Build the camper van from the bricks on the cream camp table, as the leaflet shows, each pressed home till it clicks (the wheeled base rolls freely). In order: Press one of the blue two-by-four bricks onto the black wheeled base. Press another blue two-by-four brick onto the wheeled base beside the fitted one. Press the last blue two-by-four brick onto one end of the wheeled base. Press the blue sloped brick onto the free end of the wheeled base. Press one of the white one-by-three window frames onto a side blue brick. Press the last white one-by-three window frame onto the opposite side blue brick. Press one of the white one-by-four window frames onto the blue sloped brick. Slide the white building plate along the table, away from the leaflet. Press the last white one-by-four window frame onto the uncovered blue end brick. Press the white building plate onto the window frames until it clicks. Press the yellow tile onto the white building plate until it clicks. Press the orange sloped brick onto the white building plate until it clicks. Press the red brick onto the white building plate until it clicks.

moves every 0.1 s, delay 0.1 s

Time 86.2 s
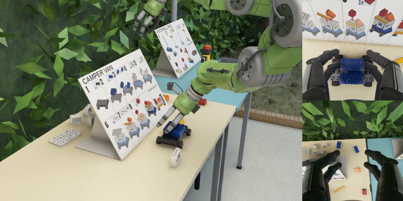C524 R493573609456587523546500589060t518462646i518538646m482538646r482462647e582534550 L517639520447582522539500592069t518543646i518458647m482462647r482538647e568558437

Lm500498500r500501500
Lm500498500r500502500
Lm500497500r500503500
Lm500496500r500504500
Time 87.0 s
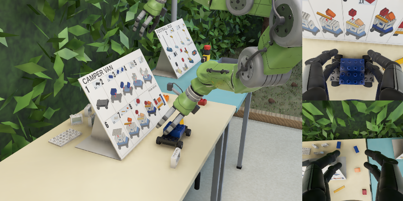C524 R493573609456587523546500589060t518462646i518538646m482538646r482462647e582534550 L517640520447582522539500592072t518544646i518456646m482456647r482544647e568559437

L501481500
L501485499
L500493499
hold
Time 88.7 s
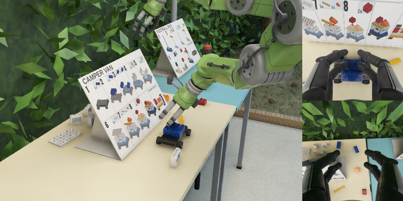C524 R493573609456587523546500589060t518462646i518538646m482538646r482462647e582534550 L517634520447582522539500592021t518518646i518482646m482482646r482519646e569557436

Lt500497499i500506498m500506498r500494498
Lt500499501i500501501m500501500r500498501
Lt500499500i500502500m500504499r500498500
Lt500495498i500506498m500508497r500494498
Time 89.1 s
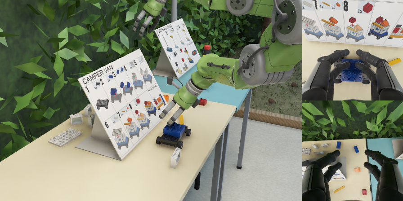C524 R493573609456587523546500589060t518462646i518538646m482538646r482462647e582534550 L517634520447582522539500592016t518516646i518484646m482485646r482516646e569557436

Lt500500501i500500501m500499500r500500501
L501502499t500501501r500502501
L501506499
L501508499i500499500m500497501r500501500
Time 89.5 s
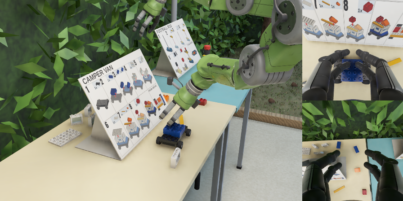C524 R493573609456587523546500589060t518462646i518538646m482538646r482462647e582534550 L517635520447582522539500592015t518515647i518485647m482486646r482515646e569557436

L501508498
L501509496499500500500
L500512495r500501501
L500515493498499499500m500499501
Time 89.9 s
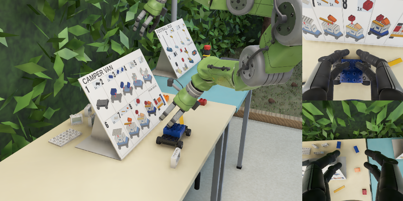C524 R493573609456587523546500589060t518462646i518538646m482538646r482462647e582534550 L517636521447581523539500592015t518516647i518484647m482485646r482515646e568558437

L500515493m500499502
L500515493r500502502
L500514493
L500511494499500500500
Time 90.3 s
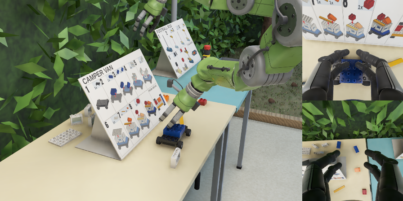C524 R493573609456587523546500589060t518462646i518538646m482538646r482462647e582534550 L517637521447582522539500592016t518516647i518484647m482484646r482515645e568558437

L500508495r500502503
L501505497
L501501498500500500500m500498502
L500498498r500503502
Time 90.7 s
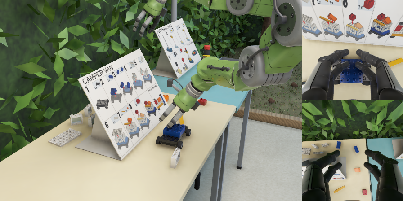C524 R493573609456587523546500589060t518462646i518538646m482538646r482462647e582534550 L517636521447582522539500592016t518516647i518484647m482484647r482515647e568558437

L500495499
L501494500r500503501
Lm500501499r500500499
L501499499
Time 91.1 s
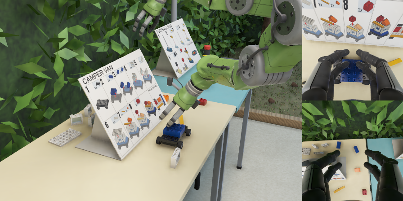C524 R493573609456587523546500589060t518462646i518538646m482538646r482462647e582534550 L517635521447582522539500592016t518516647i518484647m482483648r482518648e569557436

Lr500499499
Lr500499499
hold
hold
L500500499
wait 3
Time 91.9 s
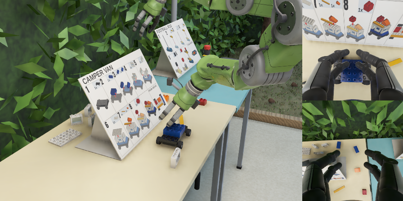C524 R493573609456587523546500589060t518462646i518538646m482538646r482462647e582534550 L517635520447582522539500592016t518516647i518484647m482484647r482516646e569557436

R505498497 L501493499
R510497493 L501484499500501500500t500503500i500497500m500497500r500503500
R518495487 L500473499t500508500i500492500m500492500r500508500
R526493482 L499463499500501500500t500513500i500487500m500487500r500513500
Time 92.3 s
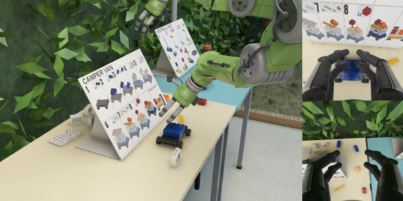C524 R495572607456587523546500589060t518462646i518538646m482538646r482462647e584535549 L517630520448582523540500592019t518517647i518483647m482483647r482517646e569556435

R533492478 L498455499500502501500t500516500i500483500m500483500r500517500
R538491475 L496449498500502501500t500514500i500485500m500485500r500515500
R539491474 L492447497500502500500t500509500r500510500
R537491475 L489447497499502500500
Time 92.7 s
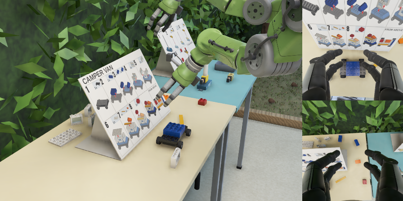C524 R510569597455586524546500589060t518462646i518538646m482538646r482462647e595541541 L515610520448582525542499591054t518535647i518465647m482465647r482535647e570550431

R531493479e521510485 L486448496499502500500
R524495483e514511490 L482450495499502500500
R516497488 L476453494500502500500
R510498493 L471456493500502500500
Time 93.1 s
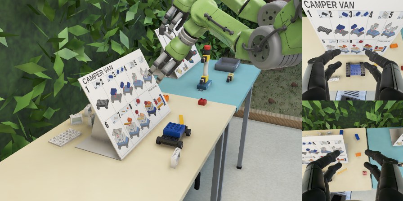C524 R522566589455586524546500589060t518462646i518538646m482538646r482462647e605545534 L508588518449582527546500589059t518538647i518463647m482463647r482538647e571545431

R505499496e501504500 L466462491499502500500
L461466489499502500500
L456473488500503500500
L453479487
